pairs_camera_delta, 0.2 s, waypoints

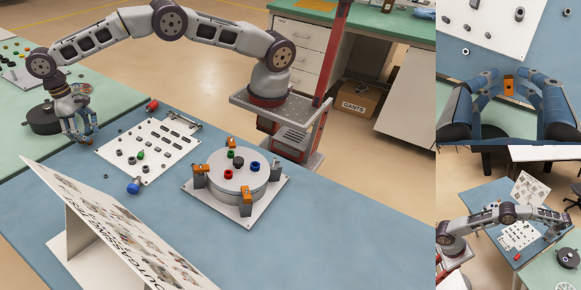R -437 -38 992, 24 78 57, -26 62 -74, 30, tips 18 -23 147, 18 23 147, -18 23 147, -18 -23 147. Base. Camera 665, 2 -77 -64

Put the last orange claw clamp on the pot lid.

position x=+0 y=+2 z=+2 rotation rx=+0.0 ry=-0.2 rz=-0.1 thumb thumb_x=+0 thumb_y=+0 thumb_z=+0 index index_x=+0 index_y=+0 index_z=+0 middle middle_x=+0 middle_y=-1 middle_z=+0 ring ring_x=+0 ring_y=+0 ring_z=+0 | base forward=+0 left=+0 turn_left=+0.0
